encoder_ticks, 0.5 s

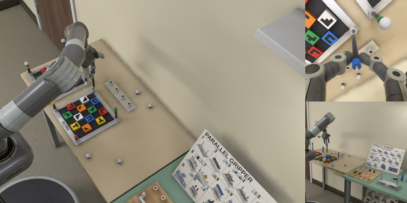R joints 28 51 67 100 -83 76 -1, 622 161 162, 14 -6 -99, 76 65 7, 8, tips 0 -17 176, 30 110 168, 0 14 178, -30 111 168. Torso joints 755. Base. Camera 18 -880 1476, 43 43 -79, 75 -66 5
2362,2627,2814,3191,1105,2914,2032,8,0,-17,176,30,110,168,0,14,178,-30,111,168,755,0,0,2048

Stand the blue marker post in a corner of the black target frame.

2350,2638,2802,3200,1095,2897,2057,0,0,-14,175,30,110,168,0,9,176,-30,111,168,755,0,0,2048
